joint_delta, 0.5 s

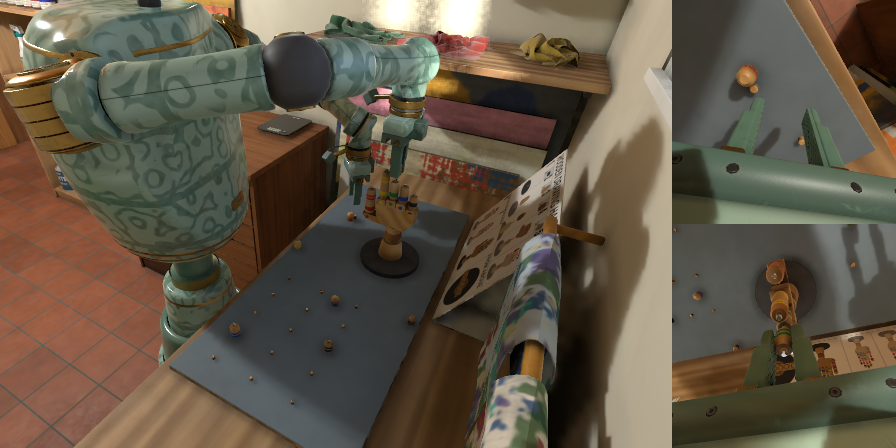R joints 105 -6 -104 62 -102 99 -128, 483 66 253, 0 0 -100, 29 96 0, 17. L joints 49 53 -68 114 95 -106 112, 376 251 63, 0 1 -100, -38 92 1, 41. Torso joints 460. Base. Camera 483 -671 617, -14 81 -58, 98 19 4

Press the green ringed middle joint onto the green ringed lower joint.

R477500493501492477513484 L500499500498501500498500 B500500500
